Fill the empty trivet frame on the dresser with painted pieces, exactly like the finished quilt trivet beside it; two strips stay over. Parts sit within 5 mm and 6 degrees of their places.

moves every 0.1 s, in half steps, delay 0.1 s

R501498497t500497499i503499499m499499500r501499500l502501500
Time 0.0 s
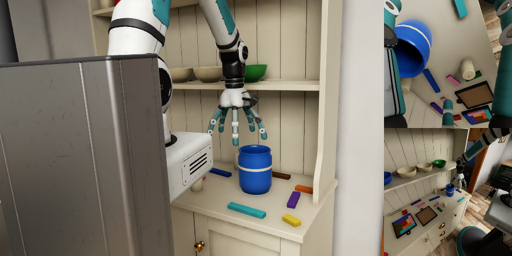C514 R533567491500600500411500545158t500410647i585472647m553573647r447573647l415472647e494437426

Rt500483490i514496492m496495501r504495501l506502501
Rt500476484i515495491m489485505r511485505l518506505
Rt500477484i514495492m489485505r511485505l518506505
Rt500485489i514495491m489484504r511484504l518506504
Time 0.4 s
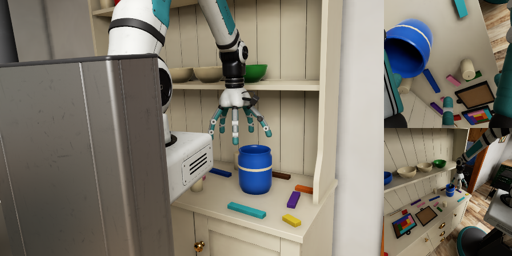C514 R533567491500600500411500545158t500392636i597468640m547564649r453564649l425476649e494437426

Rt500493494i512496490m489484502r511484502l518506502
Ri507498493m491487501r511484501l515505501
Ri505499495m493490500r511485500l512504500
Ri503499497m495493499r511485499l509503499
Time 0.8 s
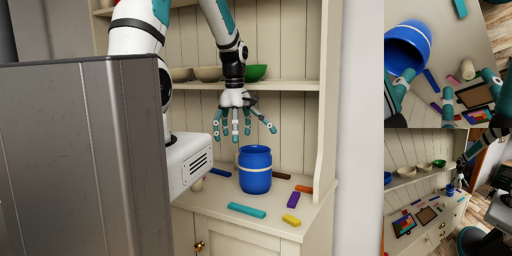C514 R533567491500600500411500545140t500381627i609464631m534547652r467546652l445482652e494437426

Rm496495499r511485498
Rm496495498r511485496l505502498
Rm497495498r511485495l505502498
Rm497496498r511486494l505502498
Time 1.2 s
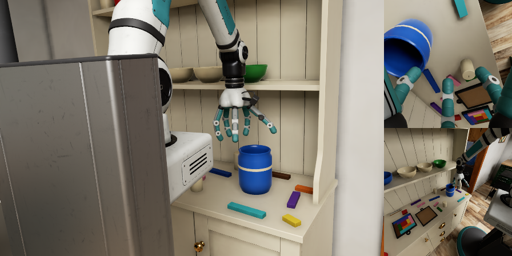C514 R533567491500600500411500545119t500381627i612464629m529540651r479528650l453485651e494437426

Rm497496497r510486493l505501497
Rm497496497r510487492l505501497
Rm497496497r509487491l504501497
R501498495m498498499r509488490l502501499
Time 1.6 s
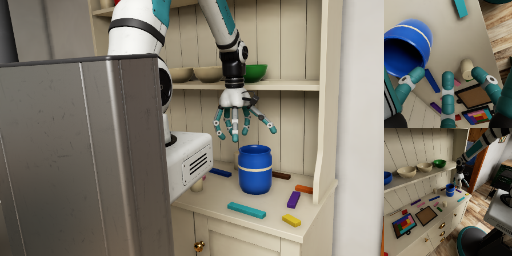C514 R533567491500600500411500545101t500381627i612463629m525534647r492512642l460487647e494437426

Rr508488490
Rr508489489
Rr507490488
Rr507491488
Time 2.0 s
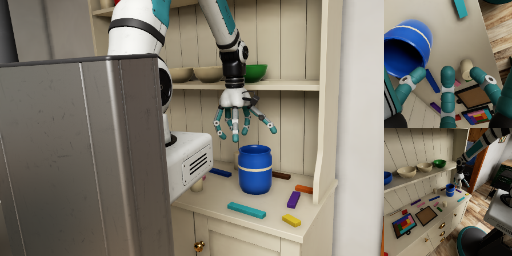C514 R533567490500600500411500545092t500381627i612463629m524533647r501498629l461487647e494437425

R499498498500502500500r507491487
R498498501500506500500r506492487
R495498508500514500500r505493486
R491500517500528500500r505493486
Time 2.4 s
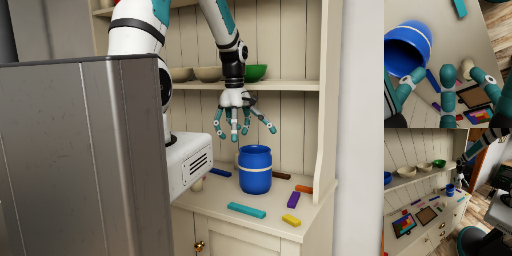C514 R533567491500600500412500548101t500381627i612463629m524533647r509488614l461487647e494437426

R487502524499542498500r503496488
R484504533497556499500r502498490
R481504539498566501500r500499493
R479502543498570501500r500500493
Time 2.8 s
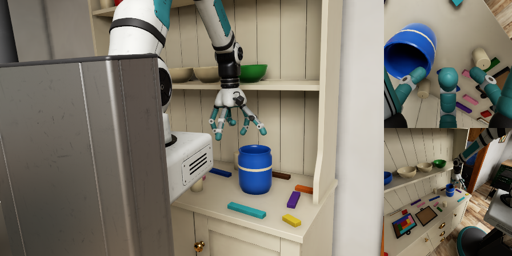C514 R530568497500600498434502575105t500381627i612463629m524533647r513483600l461487647e494438429

R479502543498572501500r500500494
R481502542498570501500
R483504538498566501500
R486504532498556501500
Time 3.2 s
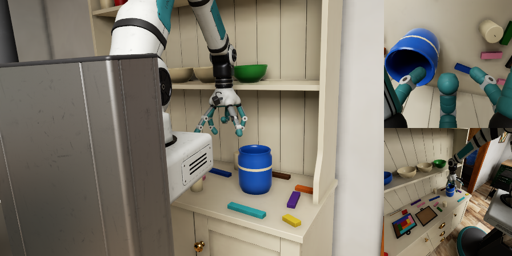C514 R525569507498600496479503598105t500381627i612463629m524533647r513483594l461487647e494442436

R489502525498544501500
R492500514499528503500
R495498508501516502500
hold
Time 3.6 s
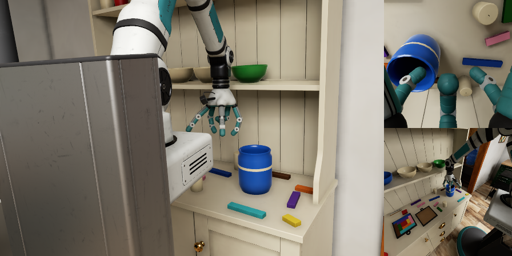C514 R523570512496600496508505600105t500381627i612463629m524533647r513483593l461487647e494444440

hold
R501498497500500500500
B501503500
B502512500
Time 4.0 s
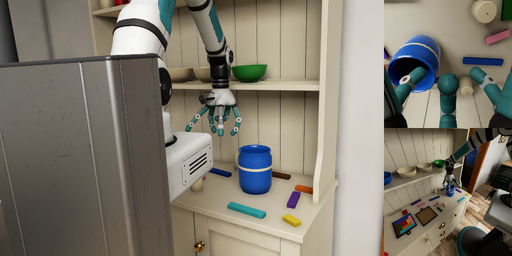C514 R523570513496600496509504599105t500381627i612463629m524533647r513483593l461487647e494445440

B504524500
B507536500
B509546500
R497500502 B510554500
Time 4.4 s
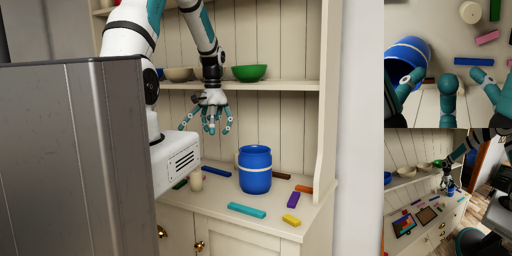C514 R514570519496600496509504599105t500381627i612463629m524533647r513483593l461487647e487445446

B511560500
B512564499
B512565499
B512564500
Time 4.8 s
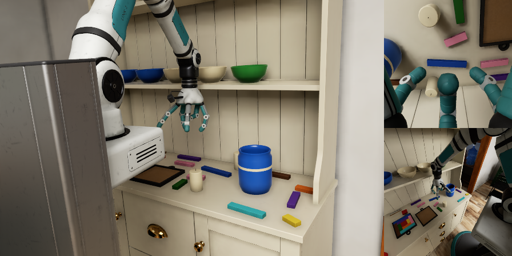C514 R493570535496600496509504599105t500381627i612463629m524533647r513483593l461487647e467445461

B512562500
B511557500
B509549500
B507539500
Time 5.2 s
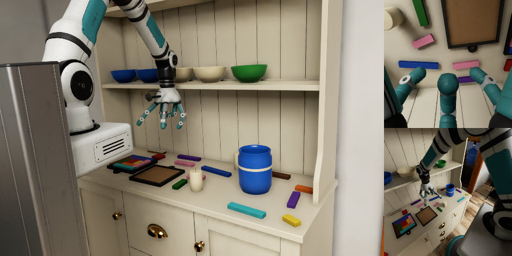C514 R472570552497600496509505599105t500381627i612463629m524533647r513483593l461487647e446445478

B505529500
B503517500
hold
hold
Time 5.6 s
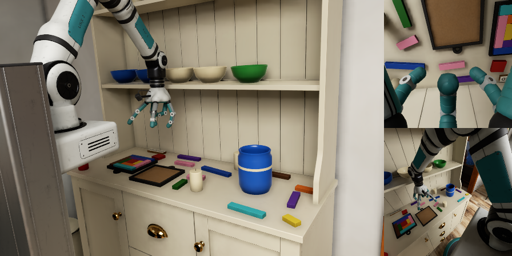C514 R463570558497600496509504599105t500381627i612463629m524533647r513483593l461487647e435445486

B500500500
R497502499
R494512501e499514503
R497524499e500528500
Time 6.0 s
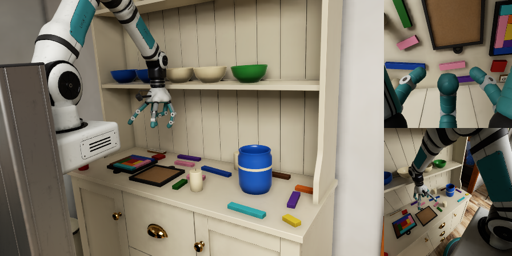C514 R464570558496600496509504599105t500381627i612463629m524533647r513483593l461487647e435445486

R502534496e500540500
R504542495e501544502
R502552496e503548505
R501552497e501548506
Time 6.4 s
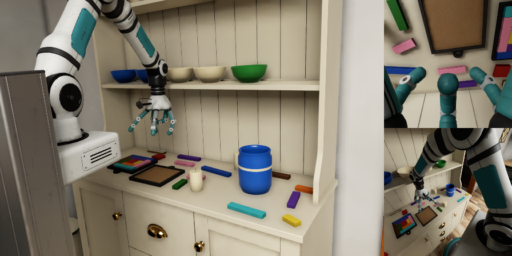C514 R464579558496600496509504599105t500381627i612463629m524533647r513483593l461487647e435452486

R501544497e501546502
R501540497e500544500
R501540497e500544500
R501540497e501544502
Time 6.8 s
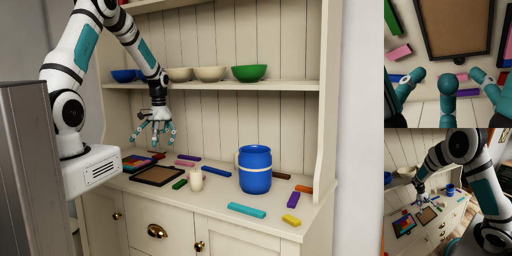C514 R464589558496600496509504599105t500381627i612463629m524533647r513483593l461487647e435462487

R501540497e501544502
R501540497e501544502
R501540497e501544502
R501540497e500542500
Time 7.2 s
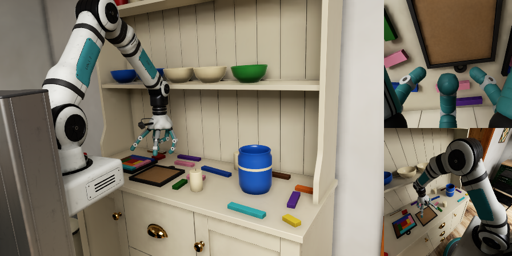C514 R464598558496600496509504599105t500381627i612463629m524533647r513483593l461487647e435471487

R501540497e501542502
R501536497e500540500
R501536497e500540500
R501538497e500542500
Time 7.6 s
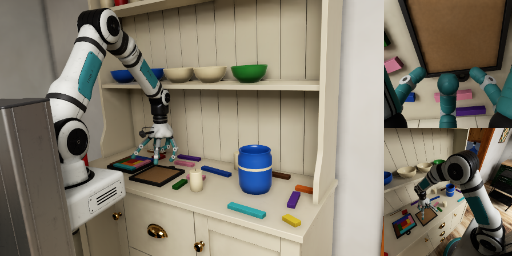C514 R464607558496600496509504599105t500381627i612463629m524533647r513483593l461487647e435480487

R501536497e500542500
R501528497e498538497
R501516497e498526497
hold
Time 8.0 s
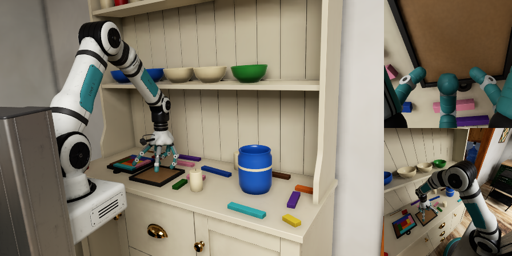C514 R464614558496600496509504599105t500381627i612463629m524533647r513483593l461487647e435488486

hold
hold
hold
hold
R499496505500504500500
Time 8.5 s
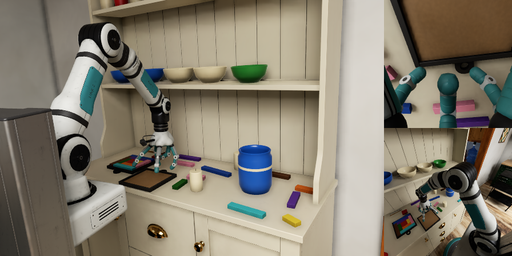C514 R463614558496600496509504599105t500381627i612463629m524533647r513483593l461487647e435489486

R494492517500510500500
R490488534500522500500
R484488547500536500500
R480490556500552500500
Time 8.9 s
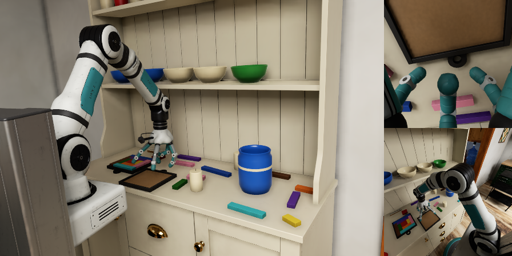C514 R462613563496600496521505598105t500381627i612463629m524533647r513483593l461487647e434491488

R477496563500562500500
R476502568502566499500
R470510571503562501500
R467516581503536501500
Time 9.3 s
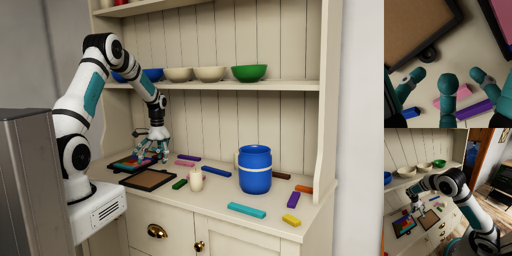C514 R457613578495600498562505579105t500381627i612463629m524533647r513483593l461487647e433496495

R465520589500504500500
R467518581500468500500
R474514565503440501500
R481510553503426501500
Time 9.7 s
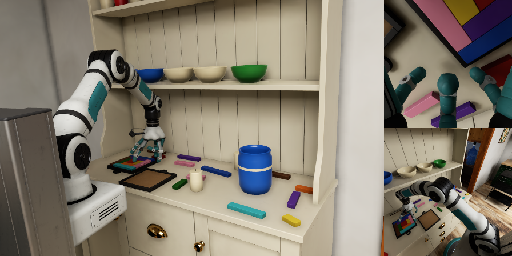C514 R449617596495600497557505582105t500381627i612463629m524533647r513483593l461487647e431508507

R485510549503424501500
R491508552500426500500
R498504555500436500500
R511500554502470499500
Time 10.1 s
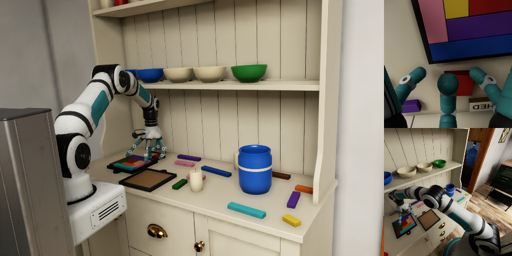C514 R447619607497600495506505600105t500381627i612463629m524533647r513483593l461487647e430519515

R522496548503504501500
R521494532503518501500
R514496515500516500500
R507496503500510500500
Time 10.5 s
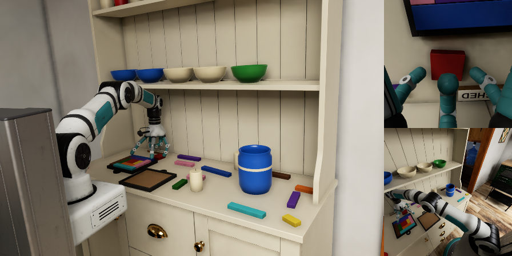C514 R450619616497600496506504600105t500381627i612463629m524533647r513483593l461487647e432534521

hold
hold
hold
R500502496
R500508493502502499500
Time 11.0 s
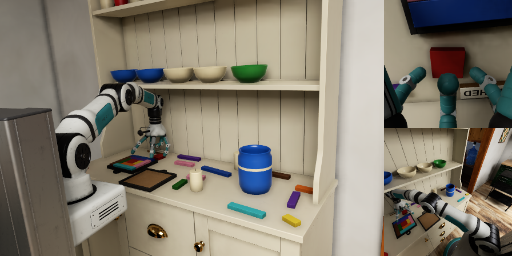C514 R450619617496600496509505600105t500381627i612463629m524533647r513483593l461487647e432536521

R500512493
R500510496
R501508497
hold
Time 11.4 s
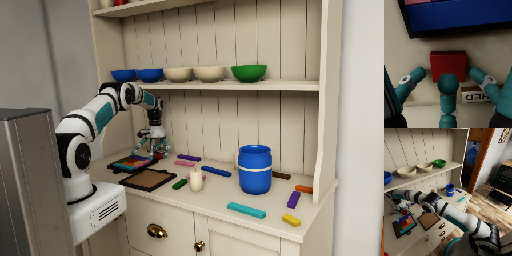C514 R450621616497600496510504599105t500381627i612463629m524533647r513483593l461487647e432535521

hold
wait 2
Rm497495500l510503500
hold
hold
